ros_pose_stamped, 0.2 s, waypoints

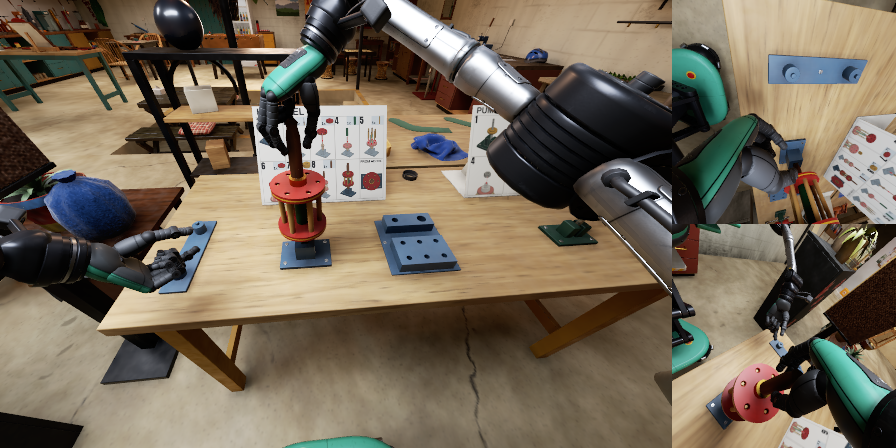R 558 30 1085, 0 0 -100, -36 93 0, 29, tips 15 25 124, 24 68 125, 6 69 125, -10 41 66, -22 39 59. L 478 240 933, 68 -72 -14, 9 -11 99, 18, tips 15 -24 125, 15 -70 126, 6 -43 74, -10 -40 66, -22 -39 59. Base. Head -5 32. Camera 170 -7 1248, 73 -7 -68, -9 -100 2
right_pose: {position: {x: 0.5575, y: 0.0297, z: 1.0846}, orientation: {x: -0.183, y: 0.983, z: 0.001, w: 0.001}}
right_gripper: {position: 0.0287}
right_thumb: {thumb_x: 0.0145, thumb_y: 0.0249, thumb_z: 0.1244}
right_index: {index_x: 0.0240, index_y: 0.0683, index_z: 0.1254}
right_middle: {middle_x: 0.0060, middle_y: 0.0688, middle_z: 0.1249}
right_ring: {ring_x: -0.0097, ring_y: 0.0405, ring_z: 0.0657}
right_little: {little_x: -0.0216, little_y: 0.0392, little_z: 0.0590}
left_pose: {position: {x: 0.4781, y: 0.2400, z: 0.9327}, orientation: {x: 0.703, y: 0.275, z: 0.243, w: 0.610}}
left_gripper: {position: 0.0179}
left_thumb: {thumb_x: 0.0149, thumb_y: -0.0237, thumb_z: 0.1247}
left_index: {index_x: 0.0147, index_y: -0.0703, index_z: 0.1257}
left_middle: {middle_x: 0.0065, middle_y: -0.0430, middle_z: 0.0740}
left_ring: {ring_x: -0.0097, ring_y: -0.0404, ring_z: 0.0661}
left_little: {little_x: -0.0216, little_y: -0.0386, little_z: 0.0594}
base: {forward: 0.0000, left: 0.0000, turn_left: 0.000}
head: {pan: -0.087, tilt: 0.560}

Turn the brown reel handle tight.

right_pose: {position: {x: 0.5578, y: 0.0292, z: 1.0844}, orientation: {x: -0.180, y: 0.984, z: 0.000, w: 0.000}}
right_gripper: {position: 0.0226}
right_thumb: {thumb_x: 0.0145, thumb_y: 0.0289, thumb_z: 0.1244}
right_index: {index_x: 0.0240, index_y: 0.0643, index_z: 0.1254}
right_middle: {middle_x: 0.0060, middle_y: 0.0658, middle_z: 0.1249}
right_ring: {ring_x: -0.0098, ring_y: 0.0407, ring_z: 0.0655}
right_little: {little_x: -0.0213, little_y: 0.0396, little_z: 0.0588}
left_pose: {position: {x: 0.4781, y: 0.2394, z: 0.9330}, orientation: {x: 0.703, y: 0.275, z: 0.243, w: 0.610}}
left_thumb: {thumb_x: 0.0148, thumb_y: -0.0244, thumb_z: 0.1246}
left_index: {index_x: 0.0149, index_y: -0.0706, index_z: 0.1258}
left_middle: {middle_x: 0.0059, middle_y: -0.0433, middle_z: 0.0742}
left_ring: {ring_x: -0.0098, ring_y: -0.0407, ring_z: 0.0654}
left_little: {little_x: -0.0214, little_y: -0.0386, little_z: 0.0594}
base: {forward: 0.0000, left: -0.0001, turn_left: 0.000}
head: {pan: -0.084, tilt: 0.558}
